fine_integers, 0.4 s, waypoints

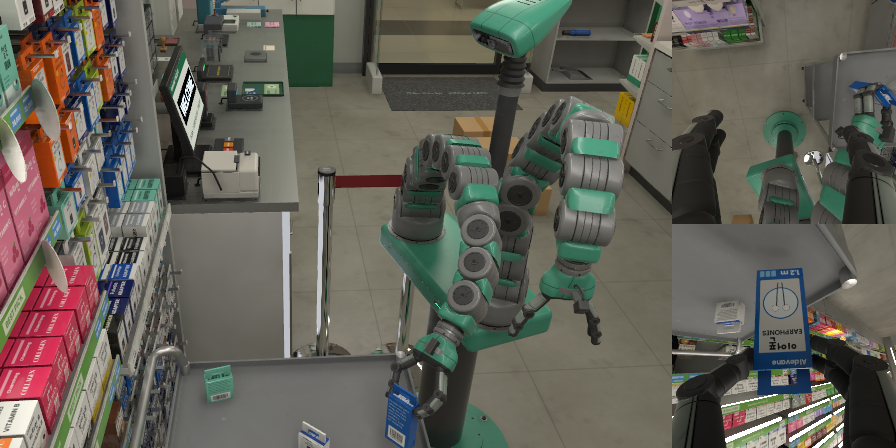R 467 514 966, 72 35 -60, -44 90 0, 55, tips 0 -38 145, 12 35 146, -12 35 147. L 229 614 1161, 0 0 -100, 91 -41 0, 126, tips 0 75 145, 12 -74 147, -12 -74 147. Camera 973 1316 1953, -33 -79 -52, -93 37 3
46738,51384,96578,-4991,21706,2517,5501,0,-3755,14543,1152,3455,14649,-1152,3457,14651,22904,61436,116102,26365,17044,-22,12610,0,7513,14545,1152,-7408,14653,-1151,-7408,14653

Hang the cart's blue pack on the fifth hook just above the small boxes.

53050,40268,104249,-4012,21879,2025,4044,0,-2870,14372,1152,2707,14545,-1151,2709,14546,22904,61438,116100,26370,17048,-20,12610,0,7516,14543,1152,-7410,14652,-1152,-7410,14652
